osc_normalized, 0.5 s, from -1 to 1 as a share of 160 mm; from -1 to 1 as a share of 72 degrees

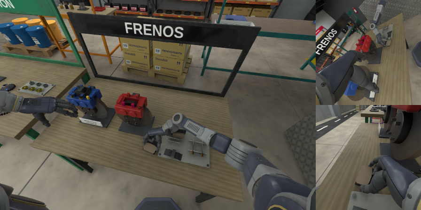R 433 42 15, -50 24 -83, 43 90 0, 45, tips 15 6 124, 15 87 125, 6 44 72, -10 40 64, -21 40 58. L 437 413 276, 11 -13 -99, -35 92 -16, 96, tips 15 12 123, 21 -106 124, 4 -106 125, -13 -107 122, -28 -104 102. Base. Head 0 49. Camera 112 2 743, 66 0 -75, 0 -100 0

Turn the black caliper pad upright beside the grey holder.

[0.002, 0.002, 0.184, -0.036, -0.013, -0.007, 0.40, 0.003, 0.039, -0.002, 0.001, -0.040, -0.003, 0.000, 0.001, -0.021, 0.000, 0.005, -0.014, -0.001, 0.001, -0.013, 0.000, 0.000, 0.000, 0.000, 0.000, 0.000, -1.00, 0.000, 0.000, 0.000, 0.000, 0.000, 0.000, 0.000, 0.000, 0.000, 0.000, 0.000, 0.000, 0.000, 0.000, 0.000, 0.000, 0.000, 0.000, 0.000, 0.000]
